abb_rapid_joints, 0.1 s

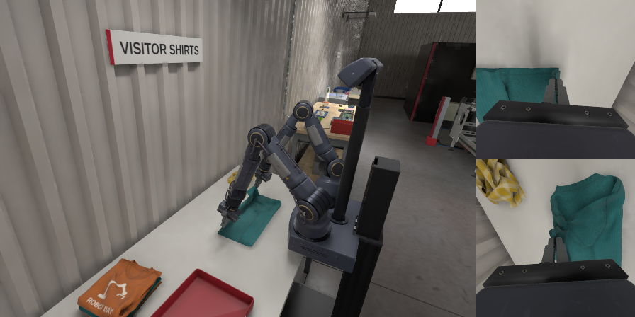R joints -34 41 -31 117 -30 14 138, 462 -161 138, 30 -8 -95, -94 17 -31, 4. L joints -18 50 -25 114 -55 1 147, 483 191 65, 32 0 -95, 95 0 32, 3. Torso joints 590. Base. Camera -66 1118 889, 43 -82 -39, -88 -48 4
T_ROB_R: MoveAbsJ [-34.5,41.2,-30.8,117.4,-29.9,14.4,138.4], vmax, fine, tool0;
T_ROB_R: g_MoveTo 3.8;
T_ROB_L: MoveAbsJ [-18.4,50.4,-25.3,113.7,-55.3,1.5,146.8], vmax, fine, tool0;
T_ROB_L: g_MoveTo 3.2;
Set_torso [590.3];
Set_base [0.0,0.0,0.0];

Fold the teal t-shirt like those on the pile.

T_ROB_R: MoveAbsJ [-45.9,47.1,-42.1,123.8,-28.9,3.3,147.5], vmax, fine, tool0;
T_ROB_R: g_MoveTo 3.6;
T_ROB_L: MoveAbsJ [-30.4,56.7,-40.1,118.2,-49.9,-12.9,148.6], vmax, fine, tool0;
T_ROB_L: g_MoveTo 2.4;
Set_base [0.1,0.0,0.0];
